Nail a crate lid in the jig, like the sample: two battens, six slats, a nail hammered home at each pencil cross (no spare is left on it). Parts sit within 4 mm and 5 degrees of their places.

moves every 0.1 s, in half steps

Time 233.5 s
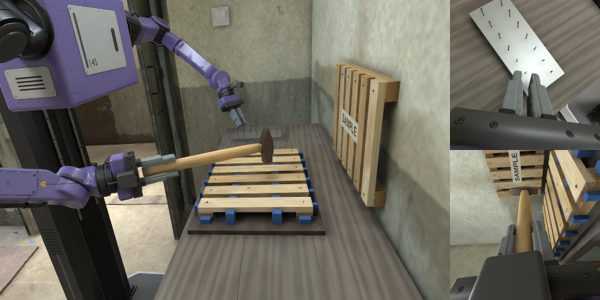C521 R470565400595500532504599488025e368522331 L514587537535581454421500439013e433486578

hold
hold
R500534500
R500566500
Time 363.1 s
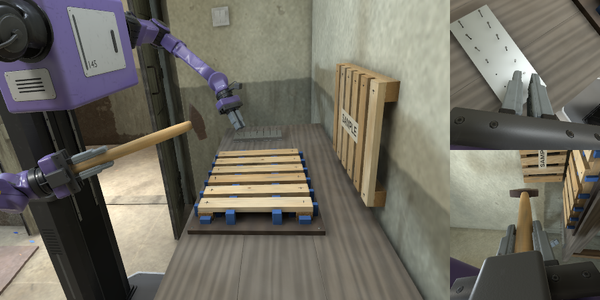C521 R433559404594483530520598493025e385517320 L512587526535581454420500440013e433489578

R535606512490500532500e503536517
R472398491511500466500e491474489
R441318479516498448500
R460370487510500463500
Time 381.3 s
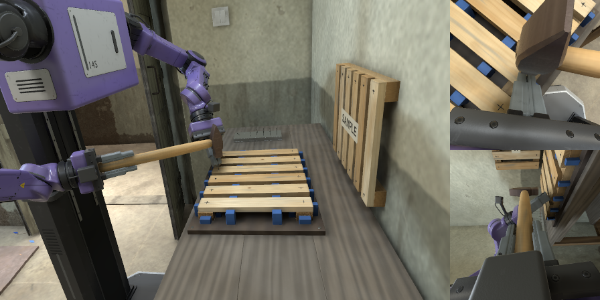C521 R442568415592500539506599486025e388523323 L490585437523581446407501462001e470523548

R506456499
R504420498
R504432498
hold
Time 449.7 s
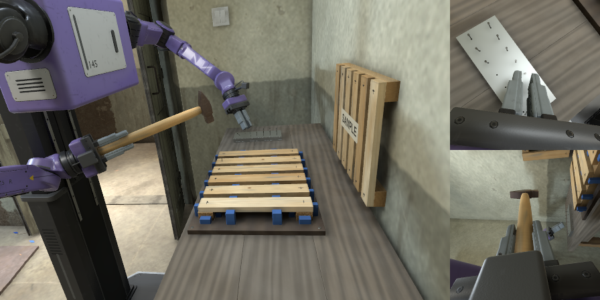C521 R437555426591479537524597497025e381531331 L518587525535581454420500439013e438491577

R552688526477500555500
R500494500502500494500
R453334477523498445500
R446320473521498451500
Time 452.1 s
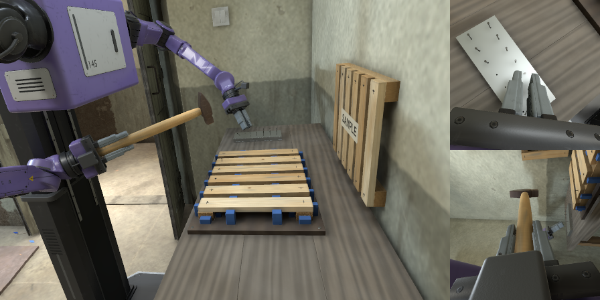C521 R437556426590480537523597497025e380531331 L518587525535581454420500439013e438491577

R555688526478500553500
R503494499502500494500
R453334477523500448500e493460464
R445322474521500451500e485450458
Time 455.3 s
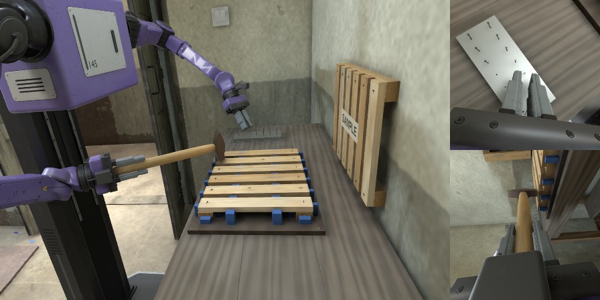C521 R444576430592499538505599489026e381537336 L519587525535581454420500439013e438491577

R441316472522500447500
R460368480518500459500
R520578509493500517500
R562722530475500565500e503554548
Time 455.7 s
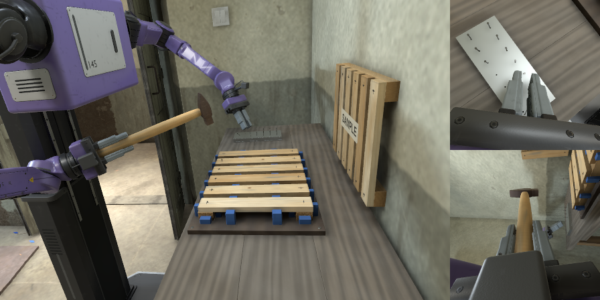C521 R437559427591482538521598496025e380532331 L518586525535581454420500439013e438491577

R535606516489500531500
R473396486515500467500
R441316472522500447500
R460370480515500464500
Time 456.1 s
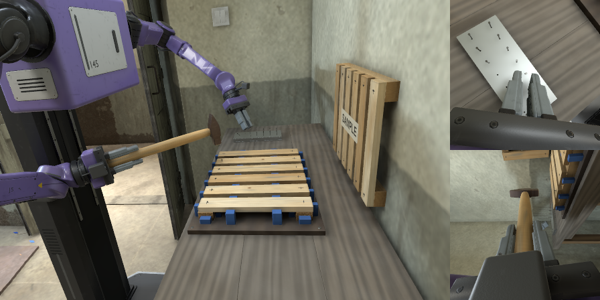C521 R439562428591485538519598495025e380533332 L519587525535581454420500439013e438491577

R519578508490500525500
R562720530474500567500e503552548
R533606515487500530500e499526523
R472396488515500467500e494476481
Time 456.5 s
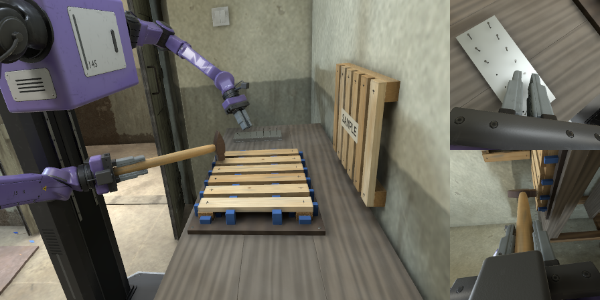C521 R444577430592500538505599489026e380537336 L519587525535581454420500439013e438491577

R441316472522498447500
R462370481516500465500
R520580509490500525500
R562722530474500567500
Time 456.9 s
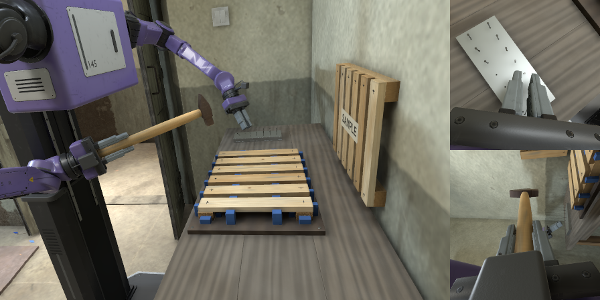C521 R438559427591483538520598496025e380532331 L518586525535581454420500439013e438491577

R532606517487500530500e500528524
R475394488515500464500e495478482
R443316473521500449500
R462370481515500467500
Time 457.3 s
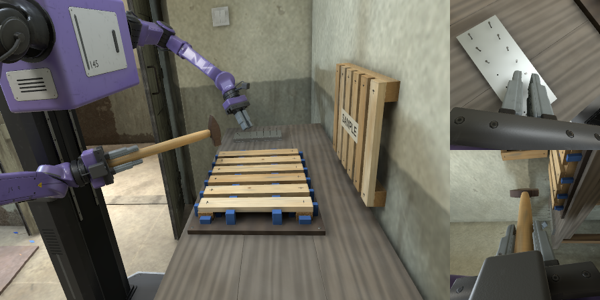C521 R439562428591486538518598494025e380532332 L519587525535581454420500439013e438491577

R519580508490500525500
R560720529474500567500
R533606515487500530500e500528524
R475396488514500466500e495478482
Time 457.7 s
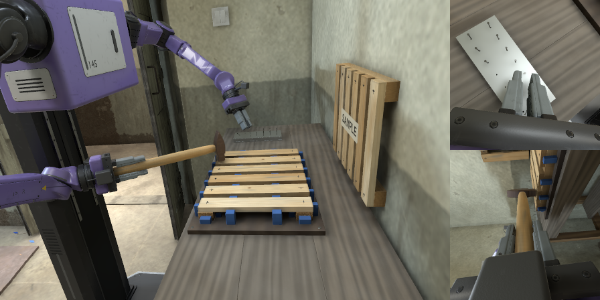C521 R444577430592501538503599489027e381537336 L519587525535581454420500439013e438491577

R441318472522498447500e489450459
R460370480516500465500
R519580508490500525500
R562720530474500567500
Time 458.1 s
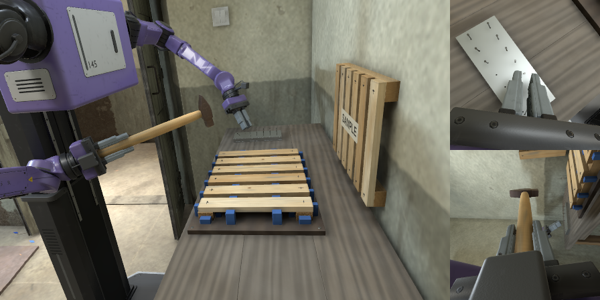C521 R437559427591484538519598495025e379531331 L518586525535581454420500439013e438491577

R533606515487500530500
R475394488514500466500e497478483
R441316472521500449500
R454344478518500459500
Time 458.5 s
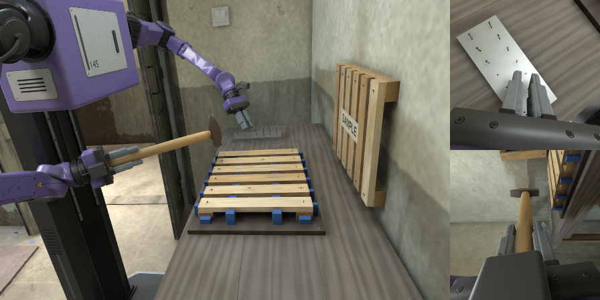C521 R439562428591487538517598494025e379532332 L519587525535581454420500439013e438491577

hold
hold
R500490500503500495500
hold
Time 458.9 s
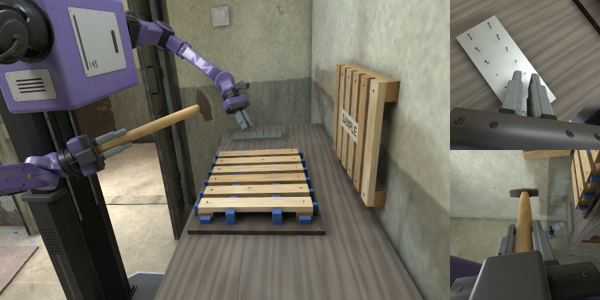C521 R436554427590479538523597497025e379530330 L519587525535581454420500439013e438491577

R498494499504500491500
hold
R500496500504500491500
hold
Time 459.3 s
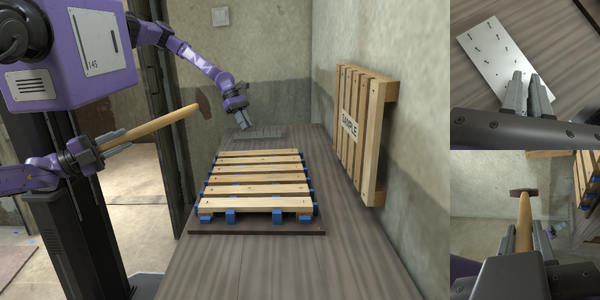C521 R436554426590477538525597498025e379530330 L519587525535581454420500439013e438491577

hold
R500496500502500494500
R522578510490500518500
R560724529473500561500
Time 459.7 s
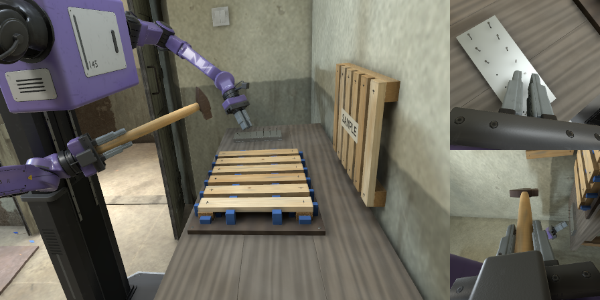C521 R437555427590478538524597498025e379531331 L519587525535581454420500439013e438491577

R554702527476500556500
R499500502502500497500e498500499
R453334480523498448500e492458466
R445322474522498450500
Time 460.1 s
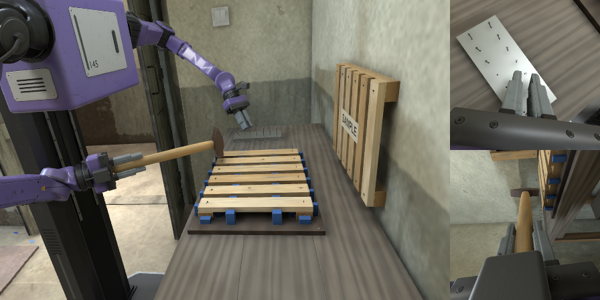C521 R440568429592493539511599491025e380534333 L519587525535581454420500439013e438491577

R489468495508500484500
R549682524479500549500
R552688526477500555500
R502494501501500496500
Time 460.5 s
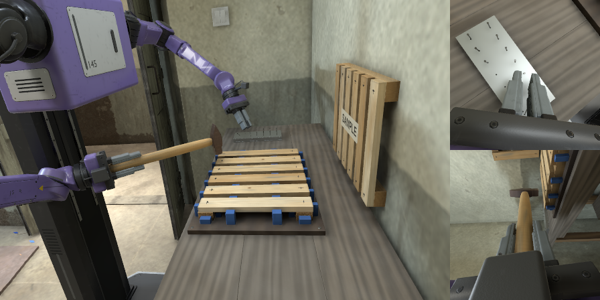C521 R442576430592500539504599488026e380536335 L518587525535581454420500439013e438491577

R453332477523500448500e493458464
R446322473521500451500
R488468492507500486500
R549682524479500549500
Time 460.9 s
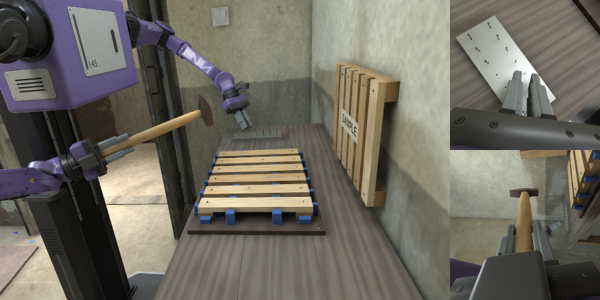C521 R437558427590479538524597497025e379531331 L518587525535581454420500439013e438491577

R552688526478500553500
R500492500503500495500e496500499
R450330478523500448500
R443316473522500450500
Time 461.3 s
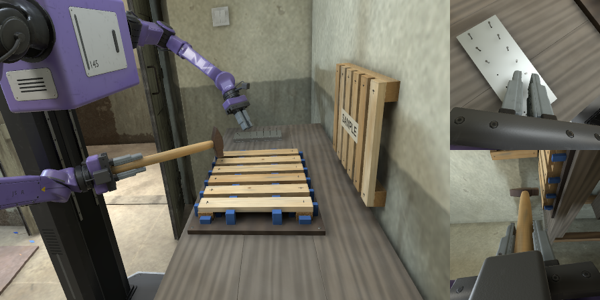C521 R440568429592492539512599492025e379534333 L519587525535581454420500439013e438491577

R487464494507500483500
R552676523479500549500
R557686527477500555500
R503492499503500495500e497498498
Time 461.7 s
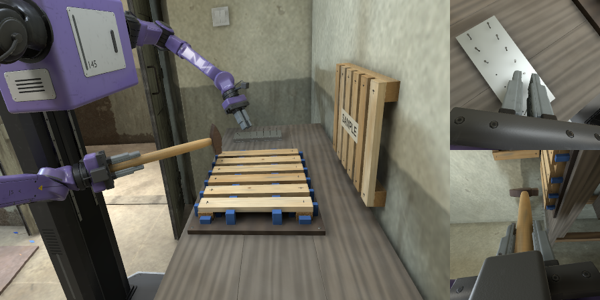C521 R442576430592501539504599488025e380536335 L519587525535581454420500439013e438491577

R451332476524500446500
R441318472523500448500
R487468494507500483500
R552680526479500549500
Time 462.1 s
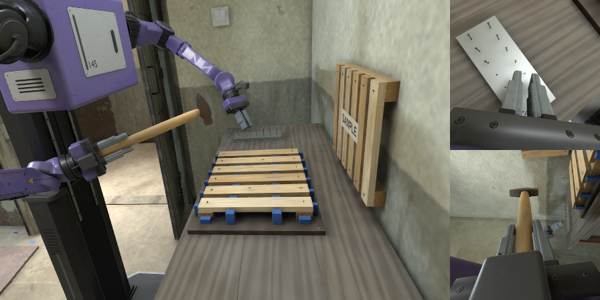C521 R436557427590478538524597498025e379531331 L518587525535581454420500439013e438491577

R559688528477500555500
R502494501502500497500e496498499
R451330476524500446500
R440318474522500450500
